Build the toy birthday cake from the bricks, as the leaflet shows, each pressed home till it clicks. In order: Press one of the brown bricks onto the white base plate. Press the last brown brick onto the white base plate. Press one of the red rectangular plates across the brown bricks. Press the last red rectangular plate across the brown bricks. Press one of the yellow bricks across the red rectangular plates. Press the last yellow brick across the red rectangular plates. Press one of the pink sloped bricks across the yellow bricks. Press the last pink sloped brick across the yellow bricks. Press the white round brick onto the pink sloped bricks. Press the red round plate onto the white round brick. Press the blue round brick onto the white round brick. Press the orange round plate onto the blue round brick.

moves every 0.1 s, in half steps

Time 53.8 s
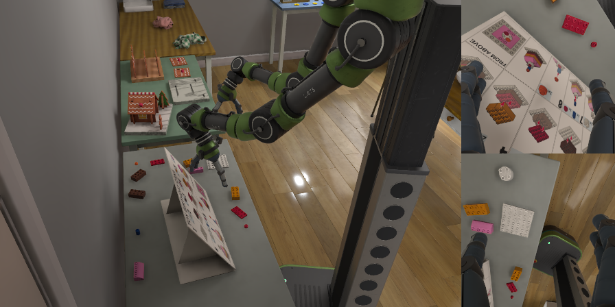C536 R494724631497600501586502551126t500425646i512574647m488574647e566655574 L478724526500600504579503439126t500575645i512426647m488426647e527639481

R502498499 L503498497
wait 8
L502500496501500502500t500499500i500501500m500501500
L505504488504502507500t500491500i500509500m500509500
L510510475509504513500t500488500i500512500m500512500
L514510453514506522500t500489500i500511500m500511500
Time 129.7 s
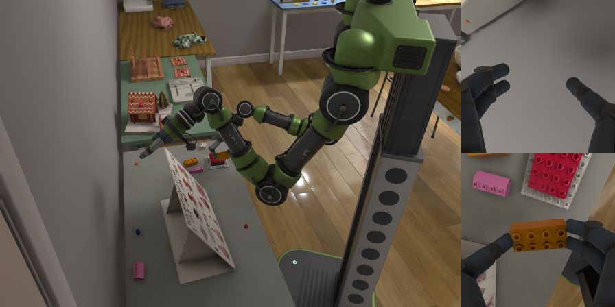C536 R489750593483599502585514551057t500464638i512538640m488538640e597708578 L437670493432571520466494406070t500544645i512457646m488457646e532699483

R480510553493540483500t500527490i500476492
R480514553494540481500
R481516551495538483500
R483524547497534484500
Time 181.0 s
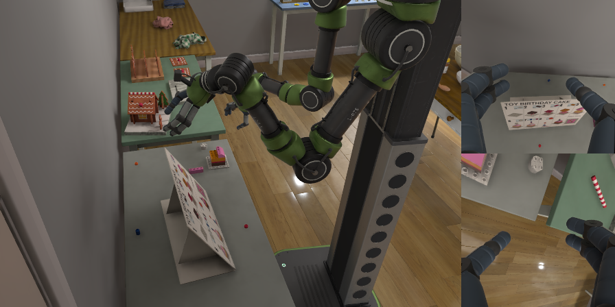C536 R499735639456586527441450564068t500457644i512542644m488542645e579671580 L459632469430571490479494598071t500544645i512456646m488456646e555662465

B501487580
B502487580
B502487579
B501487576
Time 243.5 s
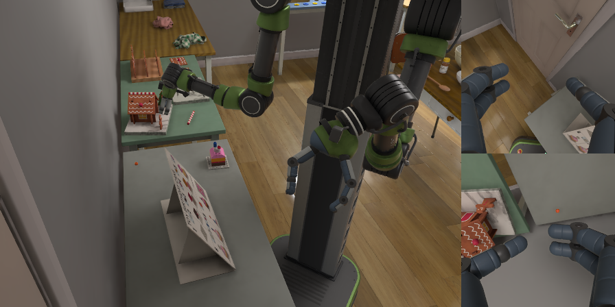C536 R427708617469595511500512401023t500479629i512519631m488520631e521662556 L537626389462571440412494547071t500544645i512456646m488456646e602653459

R503556500e500550500 L504556502e504554505
R503562500e500552500 L503560500e504554507
R504558502e500550500 L503556500e501552504
R503552503e500550500 L501552502e501552502
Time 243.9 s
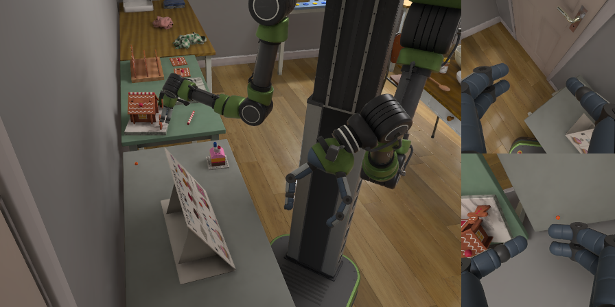C536 R427719617470595511500512401023t500479629i512519631m488520631e522671556 L537636389462571440412494547071t500544645i512456646m488456646e603663460

R501546502e500550500 L503548503e499550498
R501546502e500552500 L504548502e499550498
R503548500e500552500 L503550500e499550498
R503552500e500552500 L503550500e500552500
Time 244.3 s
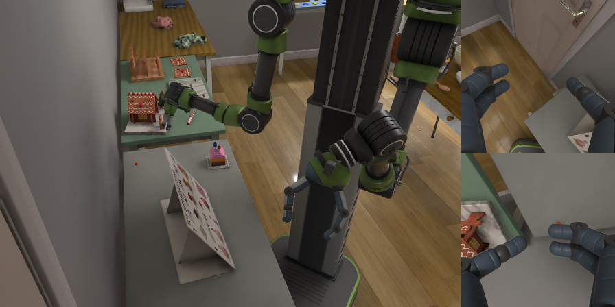C536 R427727617469595511500512401023t500479629i512519631m488520631e522680556 L537644389462571440412494547071t500544645i512456646m488456646e603672460

R503550500e500552500 L503548500e499550498
R503548500e500552500 L504548502e499550498
R501548502e500552500 L504548502e499550498
R501548502e500552500 L503548500e499550498
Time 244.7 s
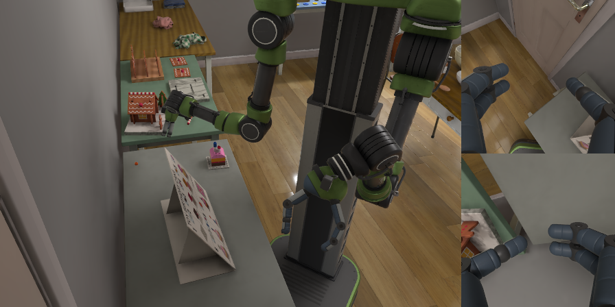C536 R427737617469595511500512401023t500479629i512519631m488520631e522689556 L537654389462571440412494547071t500544645i512456646m488456646e603681460

R501550502e500552500 L503550500e500550500
R503550500e500550500 L503550500e500550500
R503548500e500550500 L501548502e500550500
R503546500e500550500 L503548503e499550498
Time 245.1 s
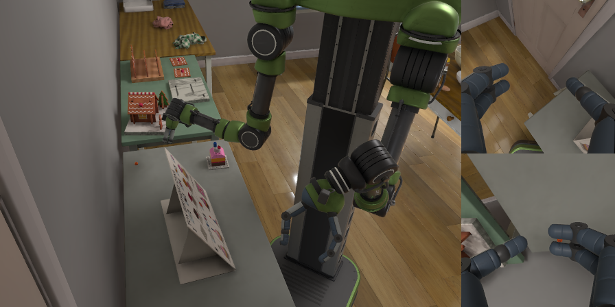C536 R427745617469595511500512401023t500479629i512519631m488520631e522698556 L537662389462571440412494547071t500544645i512456646m488456646e603690460

R503544500e500552500 L504546502e497550497
R501540502e498552501 L504540502e496548493
R501530502e498542501 L503528500e495538491
L503516500
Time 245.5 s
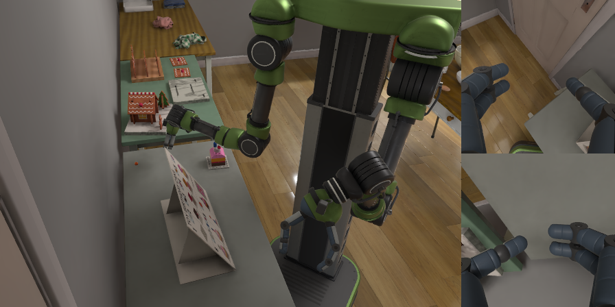C536 R427752617469595511500512401023t500479629i512519631m488520631e522707556 L537669389462571440412494547071t500544645i512456646m488456646e602698459

hold
hold
R482508495499494496500
R457514487499486490500
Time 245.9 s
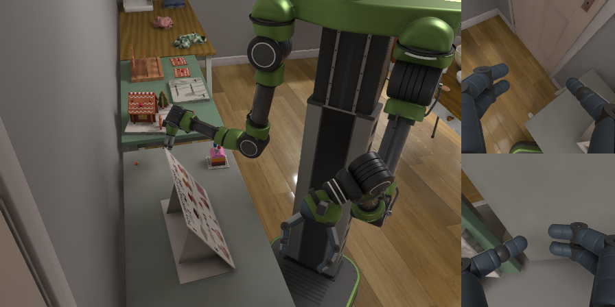C536 R425753617471595511502512401023t500479629i512519631m488520631e521708556 L537670389462571440412494547071t500544645i512456646m488456646e602699459

R423524479498476483500
R403530474499470477500
R391532470496466474500
R390532469496466474500
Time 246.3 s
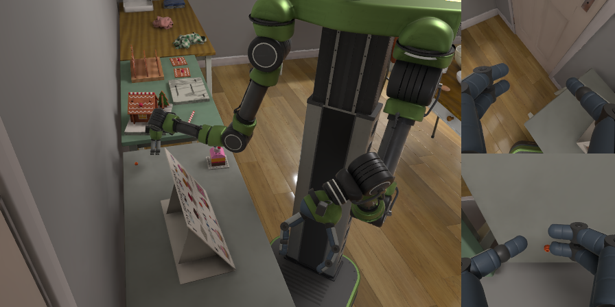C536 R408759612483598505521509403023t500479629i512519631m488520631e506704561 L537670389462571440412494548071t500544645i512456646m488456646e602699459

R398528472496470474500
R409526476495474476500
R426520480494478478500
R443514484494482484500
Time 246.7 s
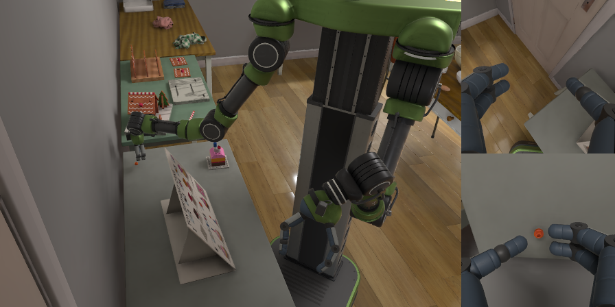C536 R393764608497600501537501407023t500479629i512519631m488520631e485695566 L537670389462571440412494547071t500544645i512456646m488456646e602699459

R468508491
hold
hold
R503496500500500500500
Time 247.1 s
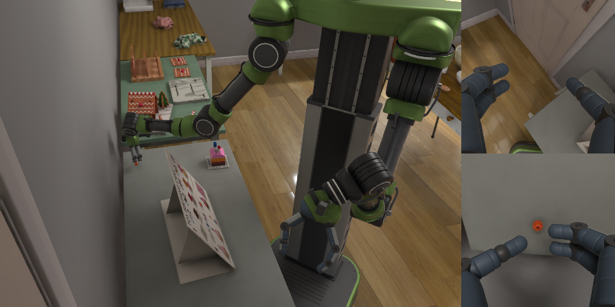C536 R390765607500600499540499408023t500479629i512519631m488520631e478691567 L537670389462571440412494547071t500544645i512456646m488456646e602699459

hold
hold
R500516500
R498532501501500502500
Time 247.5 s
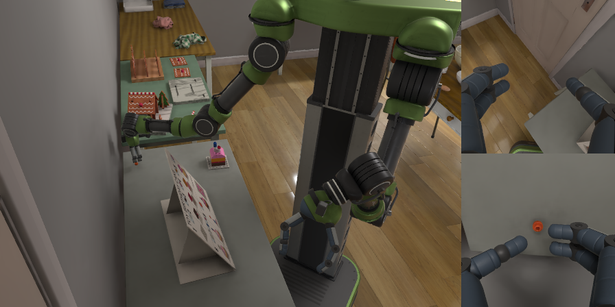C536 R390766607500600499540499408023t500479629i512519631m488520631e478691567 L537670389462571440412494547071t500544645i512456646m488456646e602699459

R498542501
R501538502
R503530500
R503520500
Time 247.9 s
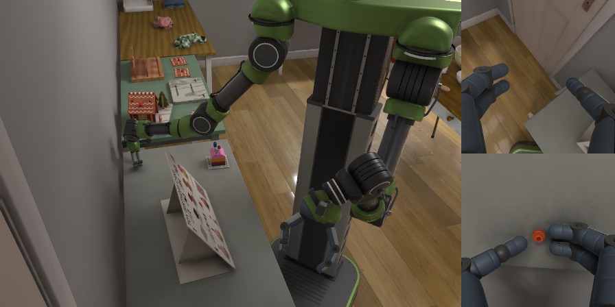C536 R390773607500600500540500408023t500479629i512519631m488520631e476689568 L537670389462571440412494547071t500544645i512456646m488456646e602699459

R501510502
hold
R503500500
hold
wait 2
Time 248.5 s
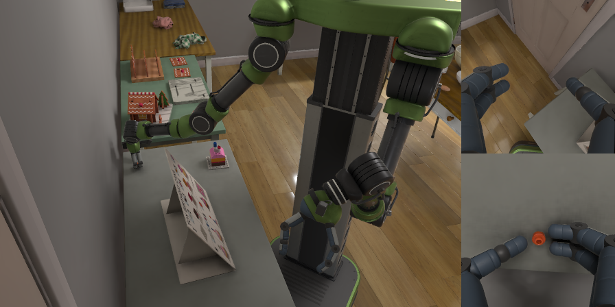C536 R390774607500600500540500408023t500479629i512519631m488520631e475688568 L537670389462571440412494547071t500544645i512456646m488456646e602699459

Rt500504500i500496500m500496500
Rt500505500i500495500m500495500
Rt500505500i500495500m500495500
Rt500505500i500495500m500495500
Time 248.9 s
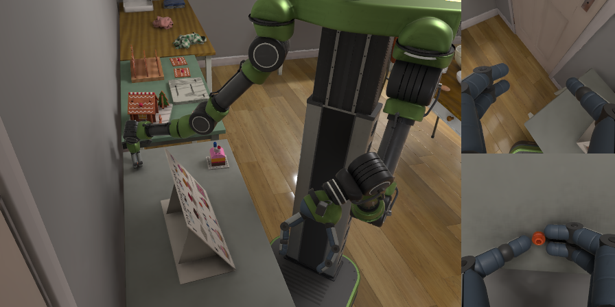C536 R390774607500600500540500408014t500484629i512515631m488515631e475688568 L537670389462571440412494547071t500544645i512456646m488456646e602699459

Rt500505500i500495500m500495500
Rt500505500i500495500m500495500
Rt500505500i500495500m500495500
Rt500501500i500499500m500499500
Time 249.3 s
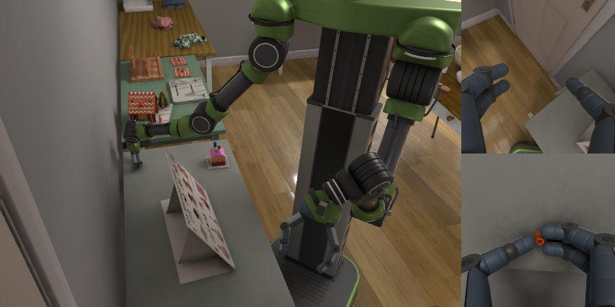C536 R389774607500600500540500408005t500489630i512511631m488511632e475688568 L537670389462571440412494547071t500544645i512456646m488456646e602699459

Rt500501498i500498498m500498498
Rt500501498
hold
R501494502i500499499m500499499
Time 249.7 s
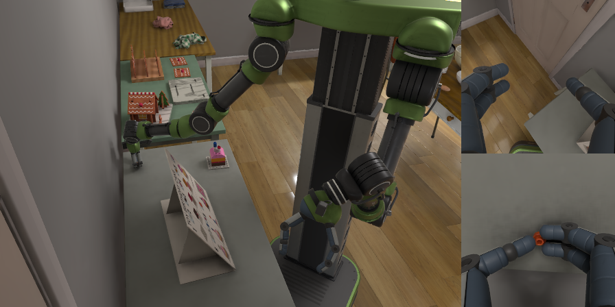C536 R390774607500600500540500408005t500488629i512510630m488511630e475688568 L537670389462571440412494547071t500544645i512456646m488456646e602699459

R501490502
R503482500
R506470500t500501500
R525450502504504505500
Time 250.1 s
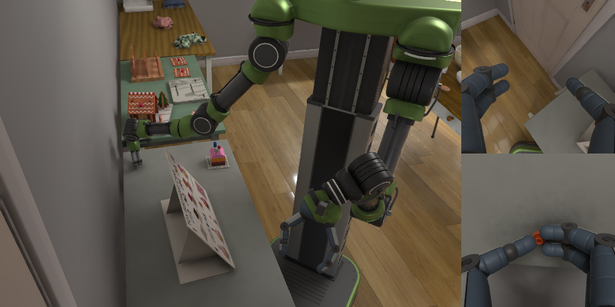C536 R390771607500600500540500408004t500489628i512510630m488511630e476689568 L537670389462571440412494547071t500544645i512456646m488456646e602699459

R551434503508510512500
R583426504510518518500
R606424503513522524500
R620430504514526525500
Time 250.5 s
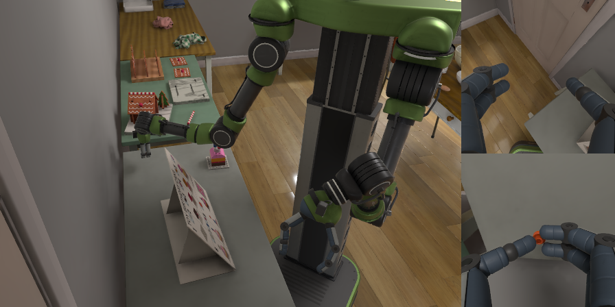C536 R403758608489599507530510405004t500489629i512510630m488511630e494700563 L537670389463571440412494547071t500544645i512456646m488456646e602699459

R627436506514528525500
R629442507510530520500
R630446506507530517500
R630448506503532513500
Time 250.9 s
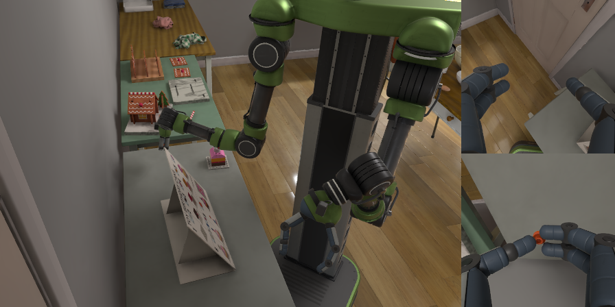C536 R425748609478596516511519402004t500489629i512510630m488511630e518707556 L537670389462571440412494547071t500544645i512456646m488456646e602699459

R630450506501534507500
R630454506497534500500
R631460507495534494500
R633470509489534488500
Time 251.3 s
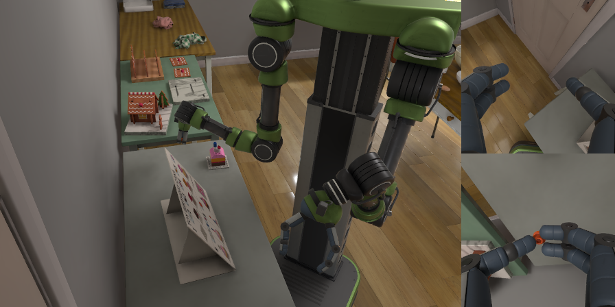C536 R448740610481596519491517402004t500489629i512510630m488511630e533708551 L537670389462571440412494547071t500544645i512456646m488456646e602699459

R633478509485534483500
R634484507483534480500
R631492507483532478500
R620504506486530478500
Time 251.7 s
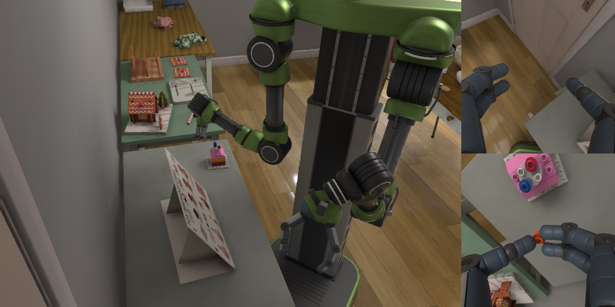C536 R471738611495599511473510404004t500489629i512510630m488511630e540707546 L537670389462571440412494547071t500544645i512456646m488456646e602699459

R600516505489524481500
R565524504494516487500
R531528502496508493500
R510522502
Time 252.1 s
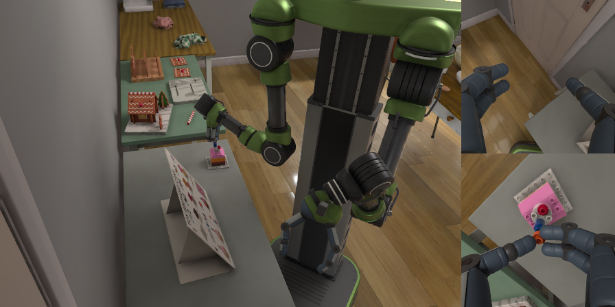C536 R481742611502600508465508406004t500489629i512510630m488511630e543707543 L537670389462571440412494547071t500544645i512456646m488456646e602699459

hold
hold
hold
hold
R501506502501500502500
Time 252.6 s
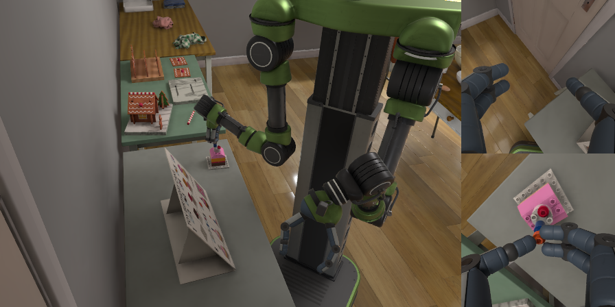C536 R482743611503600507465508407004t500489629i512510630m488511630e543707543 L537670389462571440412494547071t500544645i512456646m488456646e602699459

R501512502
R503514500500500503500
R503510500
R503506500
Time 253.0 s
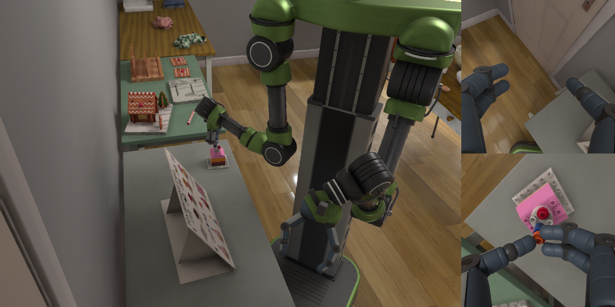C536 R482745611502600508465508407004t500489629i512510630m488511630e544707542 L537670389462571440412494547071t500544645i512456646m488456646e602699459

R502504499
R503502500
R504500502
R504500505
